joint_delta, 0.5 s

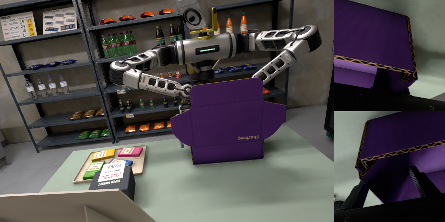R joints 87 41 -114 120 44 -70 98, 436 -150 44, 47 -4 -88, 8 100 0, 75. L joints 93 26 -124 110 49 -59 98, 454 84 25, 45 -4 -89, 8 100 0, 9. Torso joints 457. Base. Camera 1125 -211 457, -93 -3 -35, 2 99 -15

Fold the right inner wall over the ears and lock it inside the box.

R496505485494484515505499 L491498495498475499514498
